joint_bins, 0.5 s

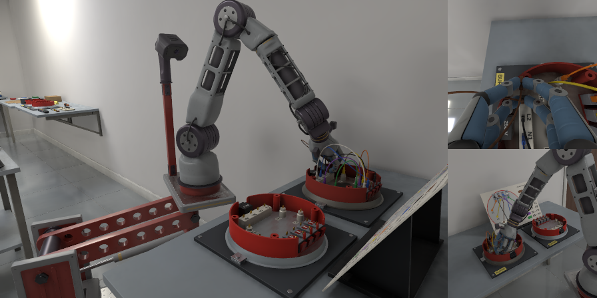R joints 49 16 128 62 41 -31, 724 -252 71, 56 24 -79, 38 -93 -1, 0, tips 20 -9 144, 18 6 144, -18 9 148, -18 -9 148. Torso joints 285. Base. Camera 23 -1037 414, 34 90 -27, 93 -36 -2

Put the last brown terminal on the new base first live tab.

128 128 128 128 128 128 0 128 115 142 128 140 147 128 115 120 128 138 121 128 128 128 128
